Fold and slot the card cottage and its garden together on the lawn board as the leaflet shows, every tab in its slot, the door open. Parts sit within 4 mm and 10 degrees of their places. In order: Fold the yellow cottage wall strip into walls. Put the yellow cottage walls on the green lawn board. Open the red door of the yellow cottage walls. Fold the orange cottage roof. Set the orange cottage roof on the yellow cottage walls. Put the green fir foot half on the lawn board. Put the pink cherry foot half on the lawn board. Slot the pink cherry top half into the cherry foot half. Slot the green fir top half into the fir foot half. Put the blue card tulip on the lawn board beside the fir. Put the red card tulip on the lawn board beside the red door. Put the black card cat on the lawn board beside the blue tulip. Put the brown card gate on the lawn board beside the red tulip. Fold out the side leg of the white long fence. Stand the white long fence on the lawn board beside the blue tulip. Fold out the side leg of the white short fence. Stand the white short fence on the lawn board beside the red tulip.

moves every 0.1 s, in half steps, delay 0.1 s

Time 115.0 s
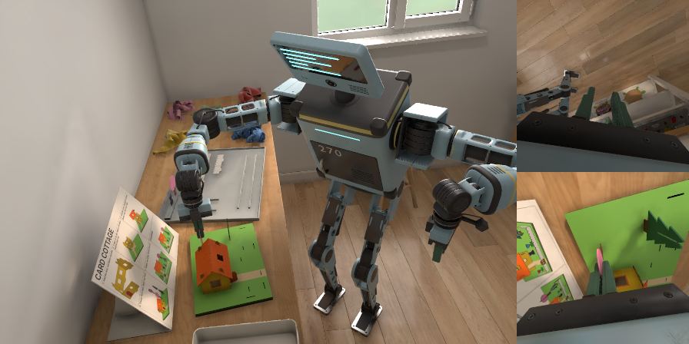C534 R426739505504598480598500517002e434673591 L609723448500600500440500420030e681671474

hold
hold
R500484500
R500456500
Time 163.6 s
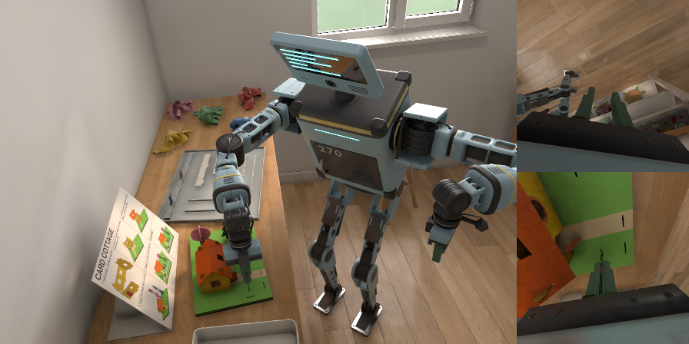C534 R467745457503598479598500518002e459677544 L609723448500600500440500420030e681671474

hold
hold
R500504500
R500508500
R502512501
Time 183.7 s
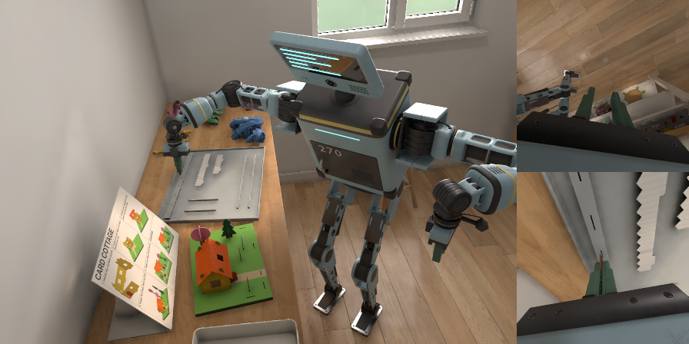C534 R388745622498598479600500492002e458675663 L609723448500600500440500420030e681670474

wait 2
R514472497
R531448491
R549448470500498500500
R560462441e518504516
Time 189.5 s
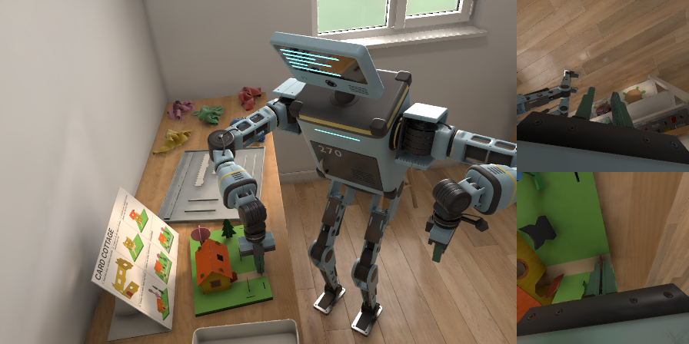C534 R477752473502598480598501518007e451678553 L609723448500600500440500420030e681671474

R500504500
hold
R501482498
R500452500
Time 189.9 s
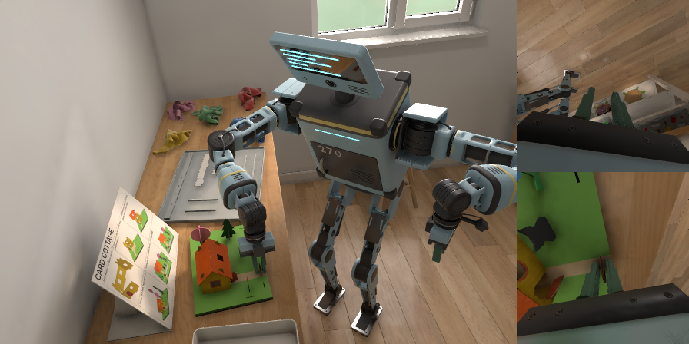C534 R477752473502598480598501518014e451678553 L609723448500600500440500420030e681671474

R495424504502494501516
R485408512504486500500
R465406526510472504500e486446519
R440416543516452508500e483450527
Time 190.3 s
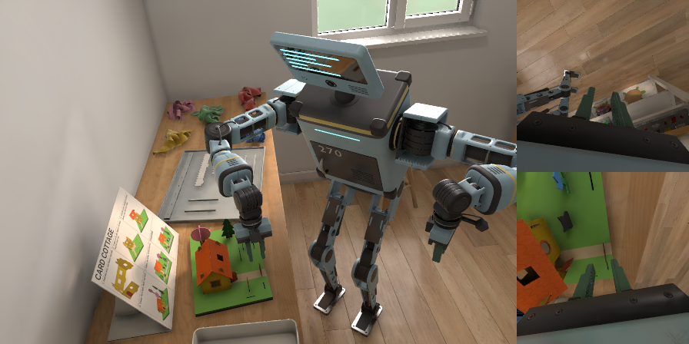C534 R475735474503598482597501525030e449670555 L609723448500600500440500420030e681671474

R428428552518442509500e483458532
R429436550518442509500
R439448542516452508500
R456464529513466506500
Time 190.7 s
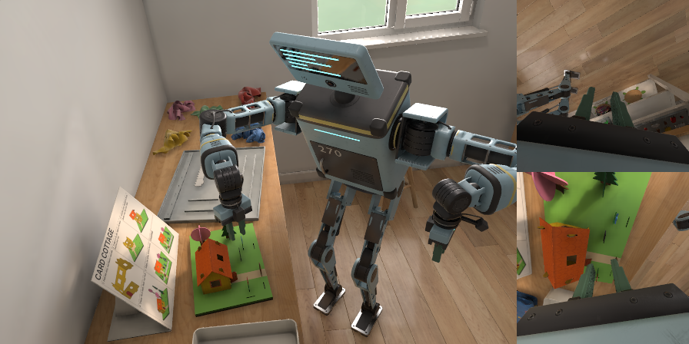C534 R460720485501600495578502562030e445661562 L609723448500600500440500420030e681671474

R475480517508480503500
R490492508
R497498501502498501500
hold
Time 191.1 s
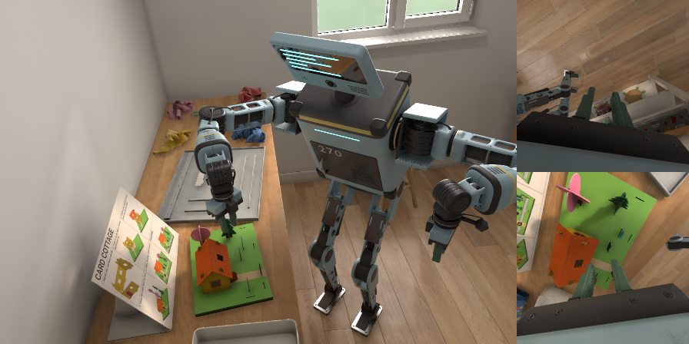C534 R455716488500600500570500572030e444658564 L609723448500600500440500420030e681671474

hold
B500500497
B500500490
B500500480
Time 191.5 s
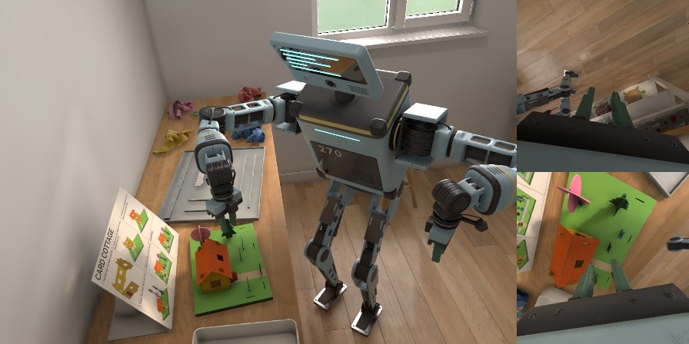C534 R454716490500600500570500571030e445658565 L607723448500600500439500421030e680671473

B500500470
B501500459
B501500450
B501500442
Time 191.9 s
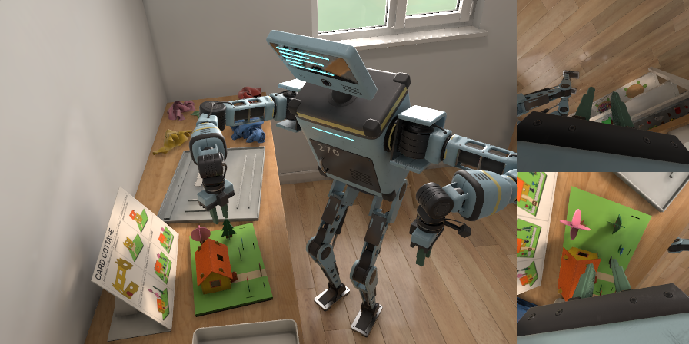C534 R446716502500600500577500564030e444658576 L595723445500600500431500427030e671671465

B501500436
B501500430
B501501426
B501501423
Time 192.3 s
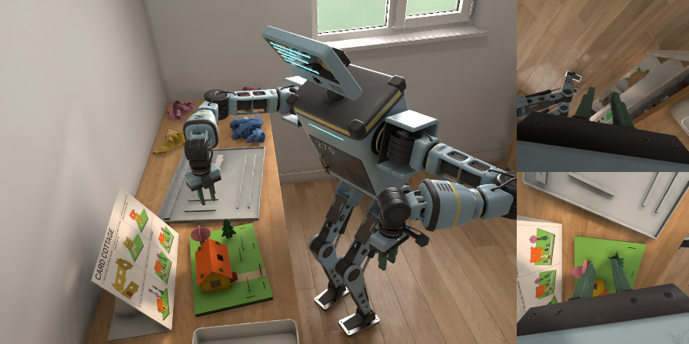C534 R433716529500600500588500547030e446658601 L567723444500600500418500443030e648671448

B501500422
B501500421
B501500423
B501500426
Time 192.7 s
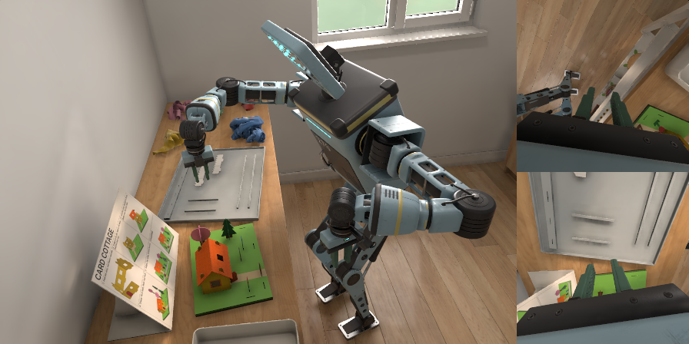C534 R425716564500600500597500525030e455658631 L535723450500600500407500464030e615671435

B501500431
B501500437
B501500443
B501500451
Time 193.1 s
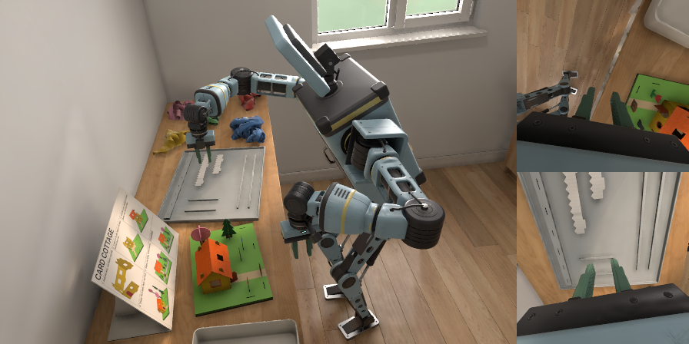C534 R426716595500600500600500504030e468658655 L510723460500600500401500484030e583671429

B500500460
B500500471
B500500481
B500500491
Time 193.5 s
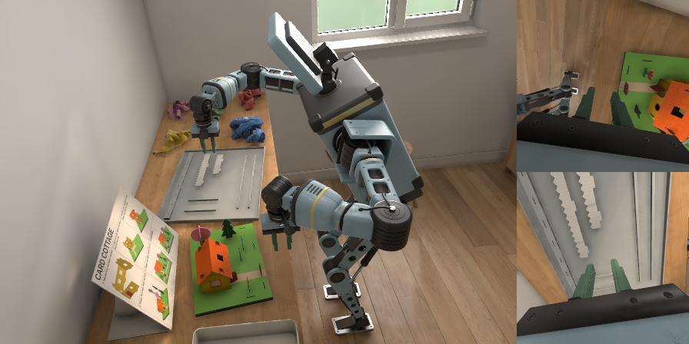C534 R428716611500600500600500493030e479658668 L497723468500600500400500495030e564671429

R500500500
hold
hold
hold
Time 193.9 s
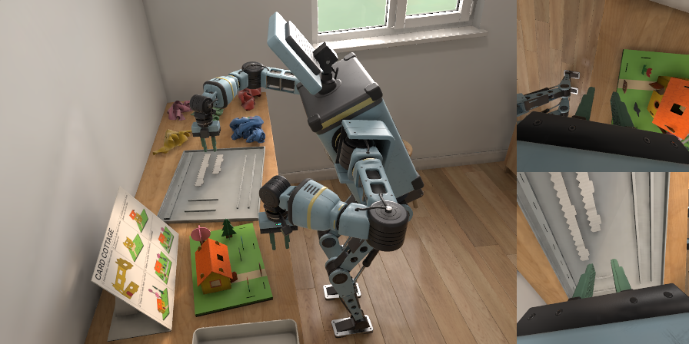C534 R429716613500600500600500492030e480658669 L496723469500600500400500496030e562671430

R490516520500500500525
R479536541
R469552558
R462560568
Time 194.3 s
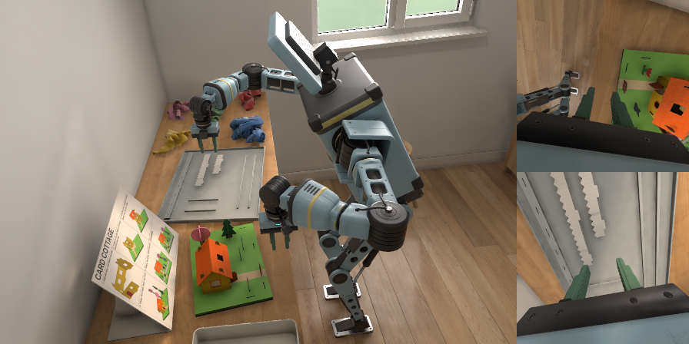C534 R425722620500600500600500492055e481662672 L496723469500600500400500496030e562671430

R461564575
R461564575
R464560569
R469552558
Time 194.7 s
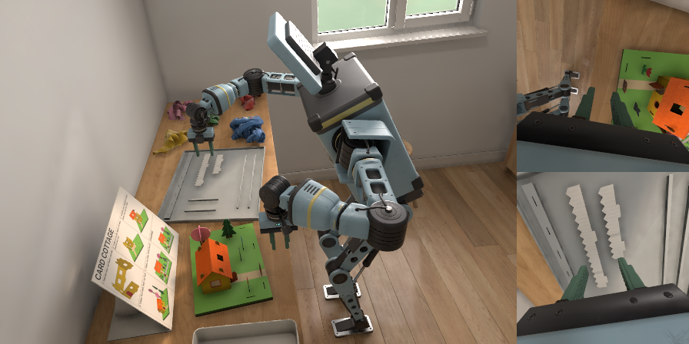C534 R416736636500600500600500492055e482670675 L496723469500600500400500496030e562671430

R475538544
R485524528500500500500
R493512515
hold
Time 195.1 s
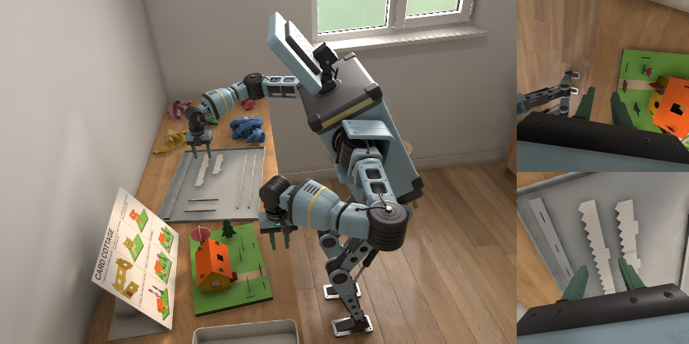C534 R413742643501600500600499492055e482673674 L496723469500600500400500496030e562671430

hold
hold
hold
R499524502
R498548503
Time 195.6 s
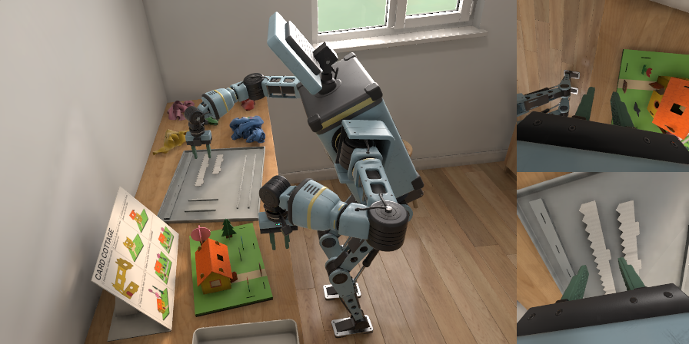C534 R413743644500600500600500492055e482674674 L496723469500600500400500496030e562671430

R500554504500502500500
R498546503
R499538502
R500530500
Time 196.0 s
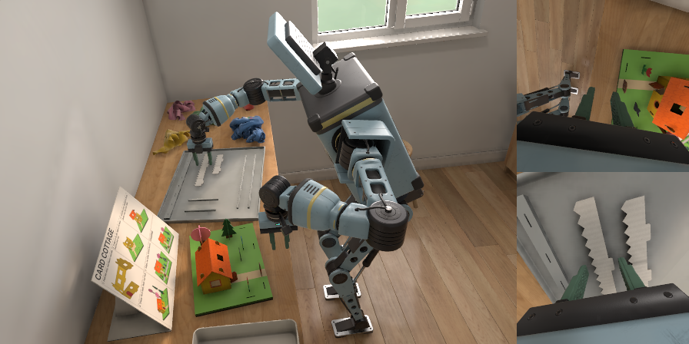C534 R412754644500600500600500491055e481679673 L496723469500600500400500496030e562671430

R500516500
hold
R501502498500500500460
R501502498500500500460
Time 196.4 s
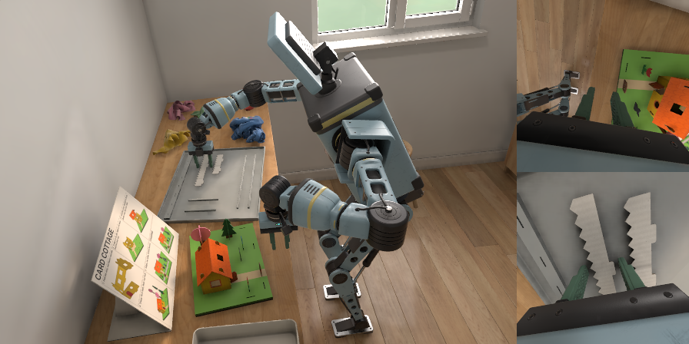C534 R412756645500600500600500491055e481681672 L496723469500600500400500496030e562671430

R500502500500500500460
R499502502500500500461
hold
R500502500
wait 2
R500478500 L492498521503514502520
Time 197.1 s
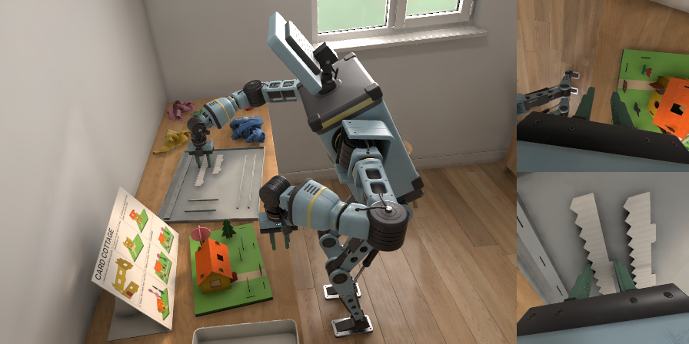C534 R412756644500600500600500491038e481681672 L496723469500600500400500496030e562671430

R500454500 L483496543504528505500
R500444496498496503500 L476494561506536506500
R505450484494490506500e506468520 L475494571509542508500
R508456460487480513500 L470494578511548509500
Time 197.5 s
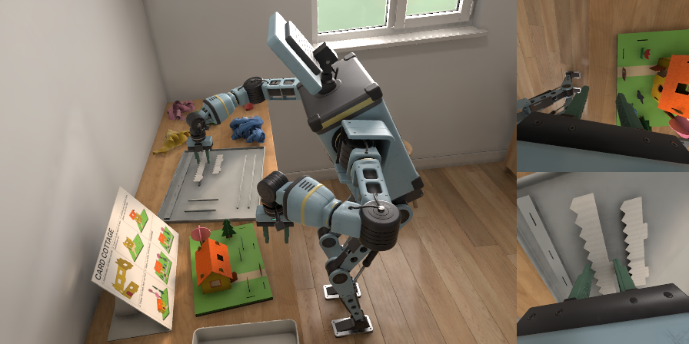C534 R413747643498600499600502494038e482675675 L492722479497600504402496517050e553669430

R517462435479466522500 L468494582511550509500
R523466418472456530500 L470494583509550508500
R526462405467450534500 L471492585510550511500
R529464400466448536500 L471492585510552511500e430490522
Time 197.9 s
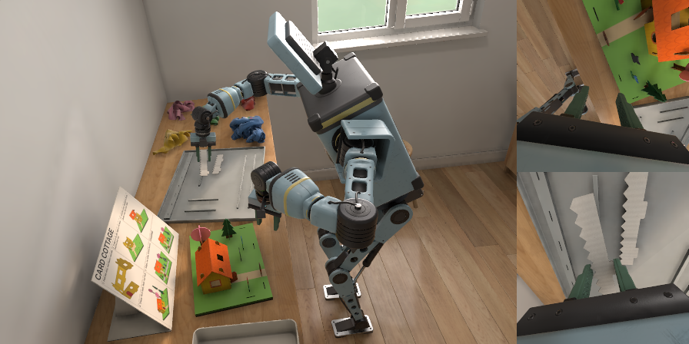C534 R416740631485598484597518515038e486673683 L486721495494599512413489548050e542668432

R533464398465448537500 L469492584511552509500e431488523
R533462398465448537500 L470492583511550509500e429494531
R533460398466448536500e511522512 L472492584511550509500e432496533
R533462401468448537500e506526501 L472492584511552509500e432496538
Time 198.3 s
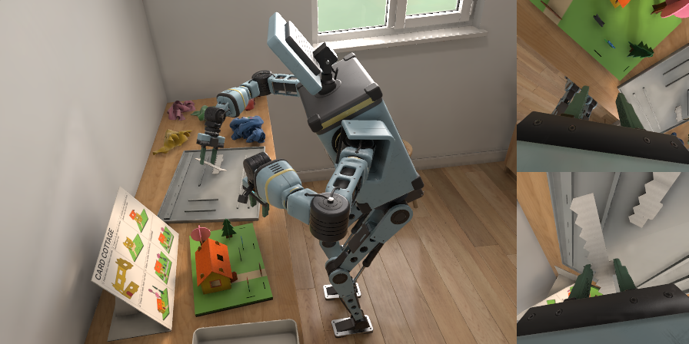C534 R423731609472583452576550541038e491677690 L479719513493597522439478576050e527666438

R534458399467446538500e501536494 L470492583511552509500e434496542
R540464402466446536500e498552485 L472496579511548509500
R538460404466448536500e494558475 L474492576508544510500
R536462412469454535500e492556467 L478492566508540510500
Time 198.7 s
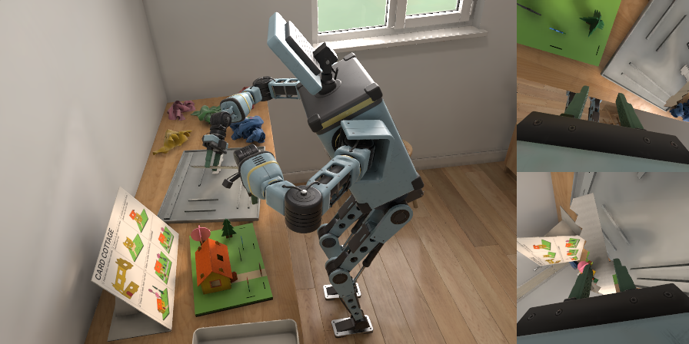C534 R431723587477561424540577550038e491685688 L473718532497595532474469591050e512666447

R534468422472458530500 L482496555507536507500
R526474443479468522500 L485496543507526504500
R518486464487480513500 L490498531505518503500
R509492482493490507500 L495498516
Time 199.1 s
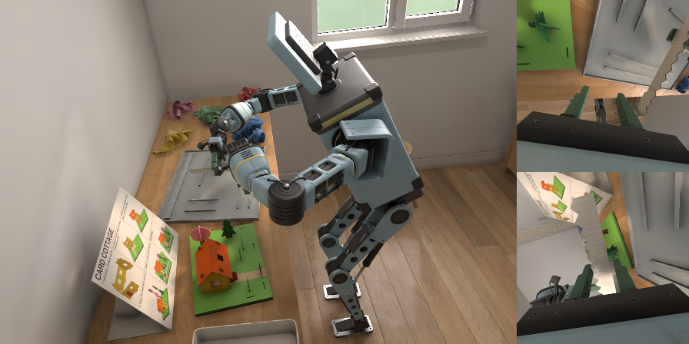C534 R437716571492540409507591540038e490696681 L469716544501593537501463593050e502666455

hold
L500500500500500500500
hold
hold
L511506521
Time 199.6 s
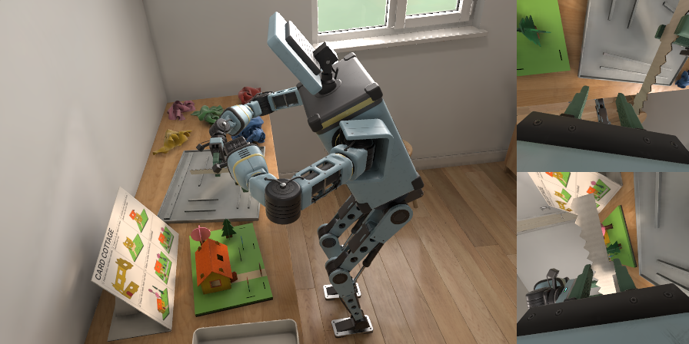C534 R439715568495537407502593537038e489698679 L468716546502593538505462592050e501667457

L522510544
L526510556498500499500
L524508560
L514498558
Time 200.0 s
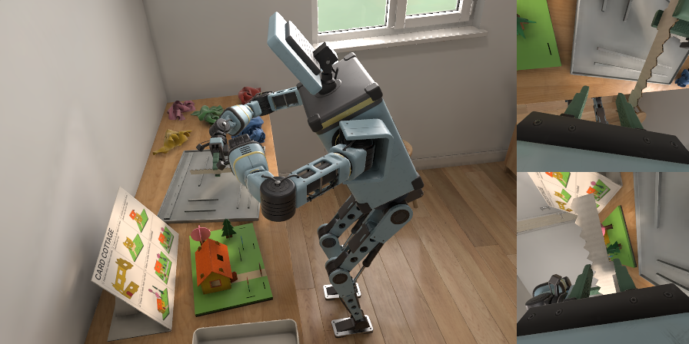C534 R439715568495537407502593537038e489698679 L472718556502593537505463593050e495667464

L500488554e471488543
L484482549e472482549
L473484544
L460488534
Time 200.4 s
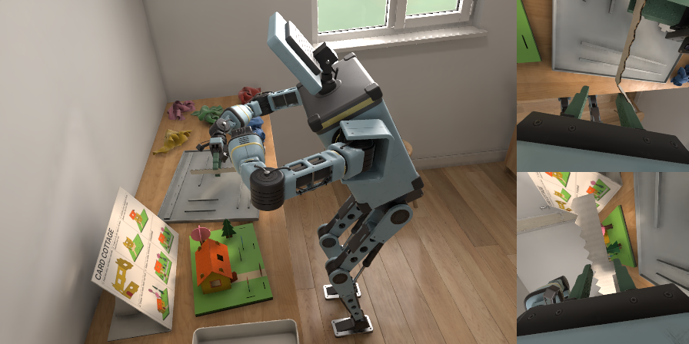C534 R439715568495537407502593537038e489698679 L472716566503593537504463593050e490665471

L450492523
L447496510
L451502500
L457504494
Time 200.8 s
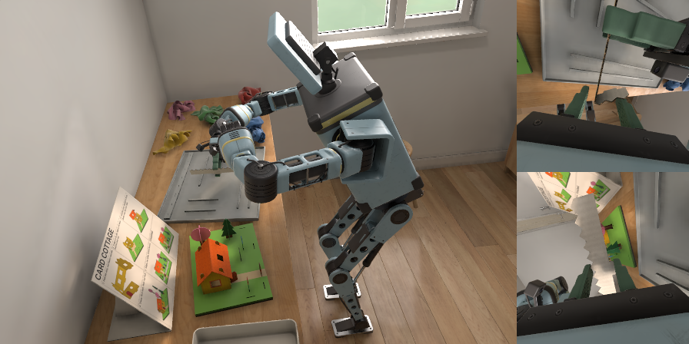C534 R439715568495537407502593537038e489698679 L462714571503593537504463593050e486665479

L466504493
L482502496
hold
hold
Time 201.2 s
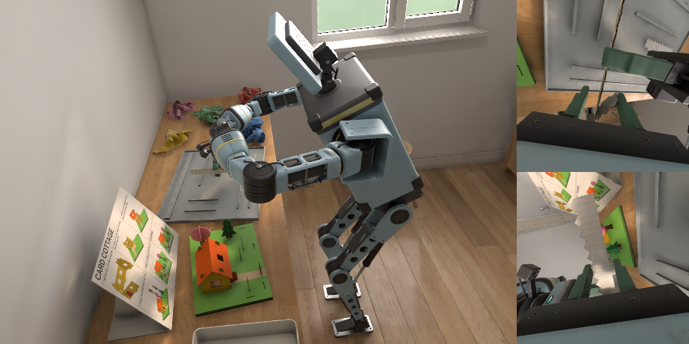C534 R439715568495537407502593537038e489698679 L455715570503593537505463593050e486666480

L501500498500498500460
hold
hold
hold
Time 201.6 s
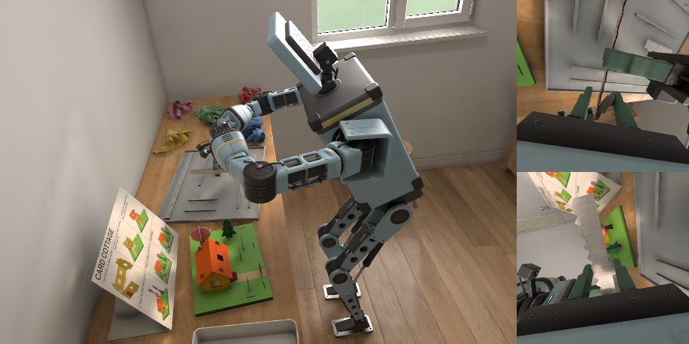C534 R439715568495537407502593537038e489698679 L455715570502593537504463593031e486666480

hold
L500500500500500500497
hold
hold
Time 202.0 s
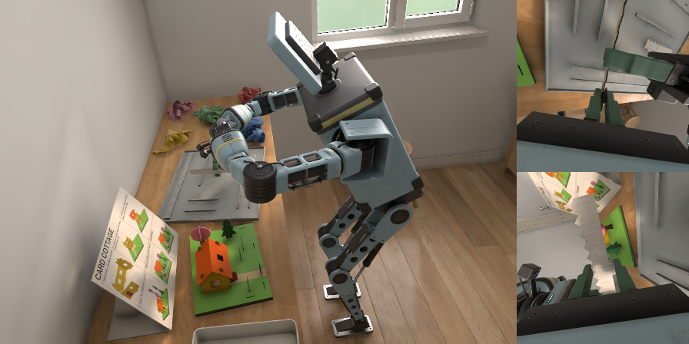C534 R439715568495537407502593537038e489698679 L455715570502593537504463593009e486666480

hold
L500500500500500500504
hold
hold
L500500500500500500540
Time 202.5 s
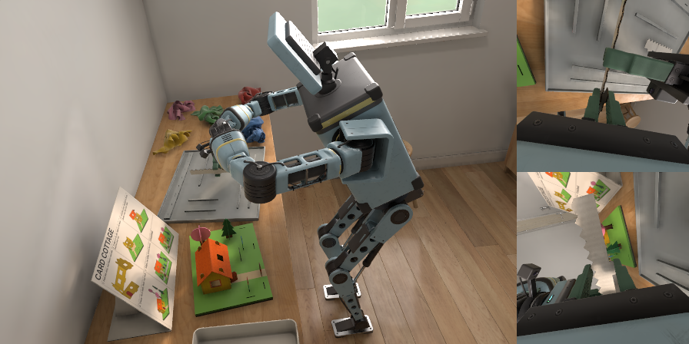C534 R439715568495537407502593537038e489698679 L455715570502593537504463593013e486666480

L500500500500500500540
L499500502500500500540
L500500500500500500540
L500500500500500500540
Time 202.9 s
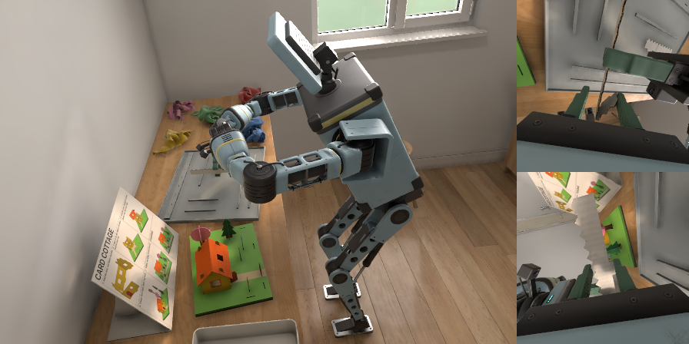C534 R439715568495537407502593537038e489698679 L455715570502593537504463593056e486666480

L500500500500500500528
hold
hold
hold
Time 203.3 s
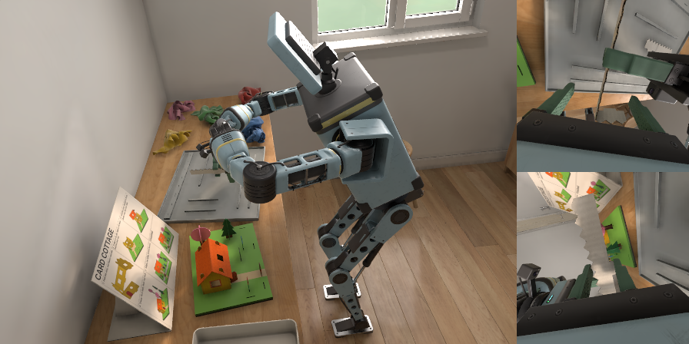C534 R439715568495537407502593537038e489698679 L455715570502593537504463593098e486666480

L499500497
L499502494500500500460
L500502496500500500460
L501500498500500500460
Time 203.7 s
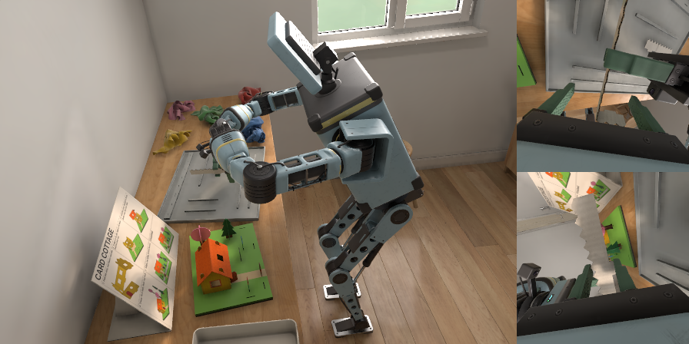C534 R439715568495537407502593537038e489698679 L455715569502593537504463593084e486667479

L500500500500500500460
L500500500500500500460
L500500500500500500460
L500500500500500500466
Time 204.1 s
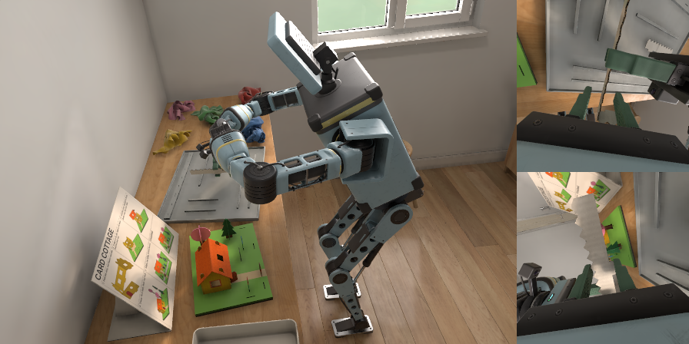C534 R439715568495537407502593537038e489698679 L455715569502593537504463593026e486667479

hold
hold
hold
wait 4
R500500500500500500516
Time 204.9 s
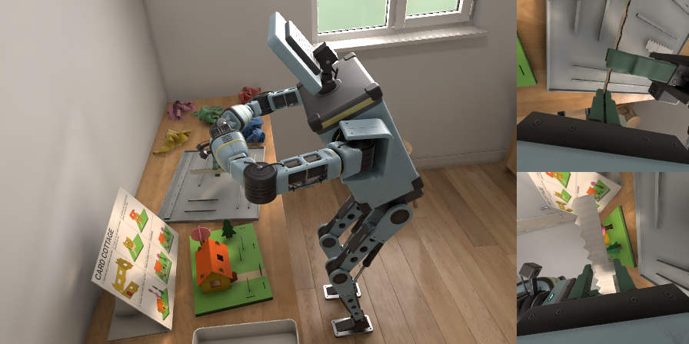C534 R439715568495537407502593537038e489698679 L455715569502593537503463593001e486667479

hold
hold
hold
R500496512 L499498497
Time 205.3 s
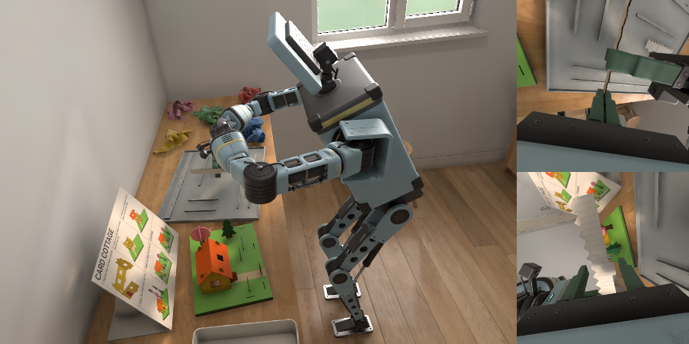C534 R439715568495537407502593537054e489698679 L455715569502593537504463593001e486667479

R502486534 L499492497
R503482552502504497476 L500488496
R504484554508512491500 L501490494498498499500
R506490551517522484500e514440549 L503492488497490498500
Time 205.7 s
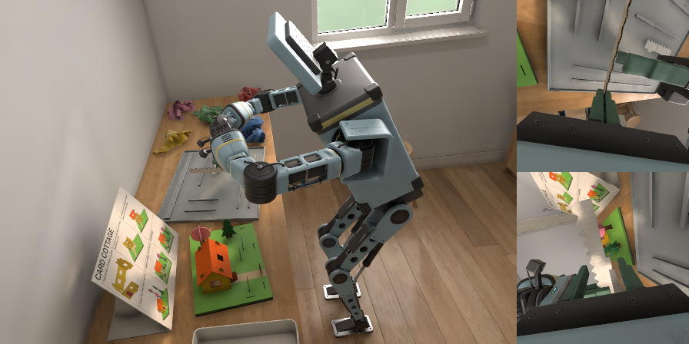C534 R439712575494538408503593538046e492697684 L455714569502593537504463593001e486666479

R508496552525534475500e514416549 L504494479496478495500e507482485
R510498556531542470500 L507494466494468491500
R513498560533544466500 L511490455490454489500
R513500562534546464500 L515492446488444485500
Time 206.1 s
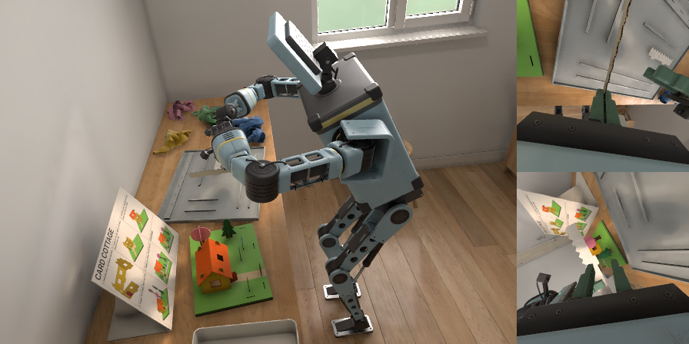C534 R441711588479558421533580550030e496677695 L456712563500594533484467593001e489662474

R514498568537550464500 L516490440486436484500
R516498569537552464500 L518490433484430483500
R520498571538554462500 L519490432484430483500e526470469
R521496572538554462500 L518496433487430483500e527476467
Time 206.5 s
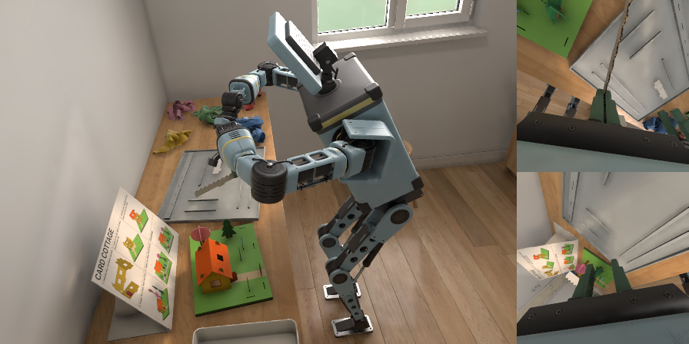C534 R445710603474582449571552548030e498664697 L460710549498597523437481576001e495656466

R522494570538552462500 L518512436486430484500e524490468
R525496570538552462500e488460481 L518534436485430486500e522500472
R524492564534548464500e488460478 L517552438486432492500
R522492556530544467500 L519572439487434494500
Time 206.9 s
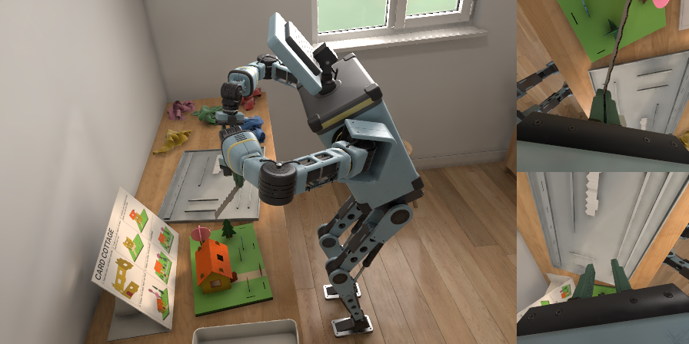C534 R450709619485597483595519524030e496656694 L464714535499599512406495534001e500656459

R519496542525532475500 L517582442487438494500
R512496526518520483500 L513578449488446497500
R507500511508510491500 L510562464492460497500
R502500504502504497500 L508540476496474500500
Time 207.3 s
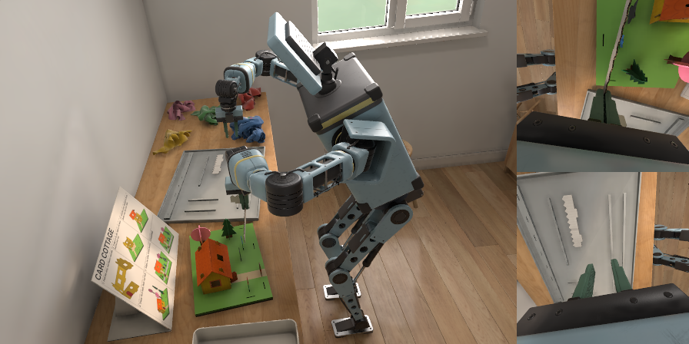C534 R453708626498600499600502505030e495653692 L467729524500600503400500495001e502661455

L505520489496486500500
L502506497
L500500500500500500500
hold
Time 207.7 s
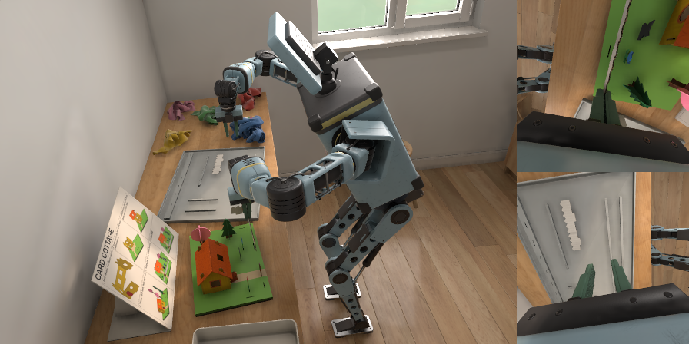C534 R453708627500600500600500503030e495653691 L468735521500600500402500482001e503663454

hold
L500510500
L499524497e499504502
L500536496500498500500
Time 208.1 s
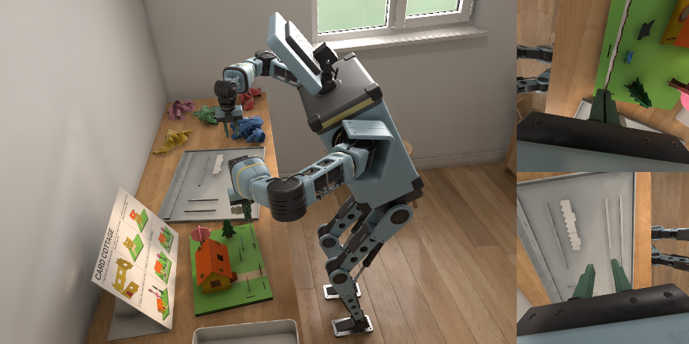C534 R453708627500600500600500503030e495653691 L468736521500600500402500482001e503664454

L500540496502496501500
L501544494
L500538493500498500500
L501530494500498500500
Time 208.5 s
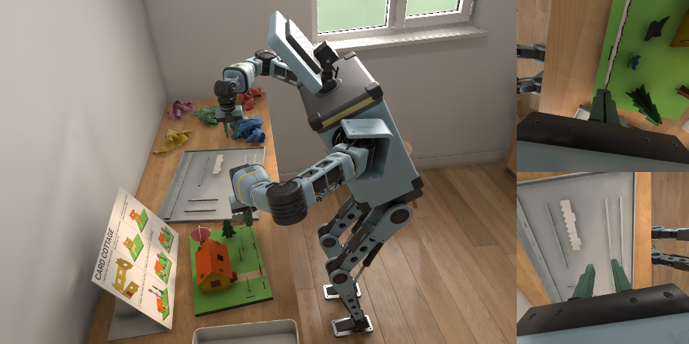C534 R453708627500600500600500503030e495653691 L468745520500600501402500481001e503668454

L501520498
L500510500
hold
hold
